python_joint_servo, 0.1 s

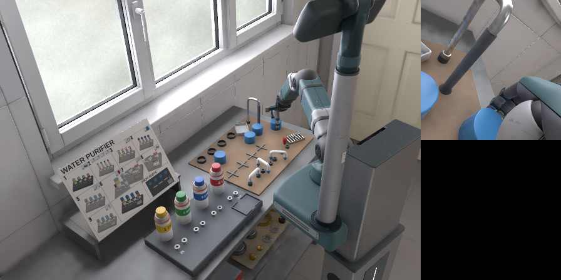R joints 32 72 62 9 0, 685 -380 42, 0 0 -100, 85 -53 0, 51, tips 15 12 124, 21 79 126, 4 78 126. Torso joints 695. Base. Camera -541 889 1166, 67 -47 -57, -61 -79 -6
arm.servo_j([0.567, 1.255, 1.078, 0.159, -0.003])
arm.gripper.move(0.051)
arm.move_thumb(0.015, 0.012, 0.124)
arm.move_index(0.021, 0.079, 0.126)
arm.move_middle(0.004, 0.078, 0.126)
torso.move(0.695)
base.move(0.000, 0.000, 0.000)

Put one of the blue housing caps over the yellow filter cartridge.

arm.gripper.move(0.034)
arm.move_thumb(0.016, 0.033, 0.121)
arm.move_index(0.021, 0.067, 0.123)
arm.move_middle(0.004, 0.073, 0.124)
